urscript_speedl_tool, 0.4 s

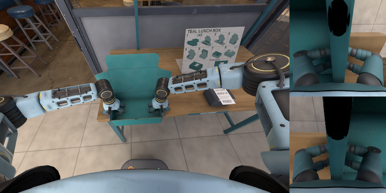R 83 575 304, 1 100 0, -99 1 -10, 3, tips 19 -10 106, 19 9 106, -19 8 106, -19 -11 106. L -176 574 293, 0 100 0, -100 0 -6, 6, tips 19 12 107, 19 -10 107, -19 -10 107, -19 12 107. Base. Head 0 54. Camera 1354, 0 81 58, 100 0 0

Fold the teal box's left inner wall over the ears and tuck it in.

speedl(in_tool([-0.114, -0.004, 0.000, 0.00, 0.00, -0.06]), a=5) # right
rq_move(255) # right
set_thumb([0.000, 0.000, 0.000]) # right
set_index([0.000, 0.000, 0.000]) # right
set_middle([0.000, 0.000, 0.000]) # right
set_ring([0.000, 0.000, 0.000]) # right
speedl(in_tool([-0.100, 0.003, 0.001, -0.01, 0.00, -0.05]), a=5) # left
rq_move(246) # left
set_thumb([0.000, 0.000, 0.000]) # left
set_index([0.000, 0.000, 0.000]) # left
set_middle([0.000, 0.000, 0.000]) # left
set_ring([0.000, 0.000, 0.000]) # left
set_base([0.000, 0.000, 0.000])
set_head([0.00, 0.00])
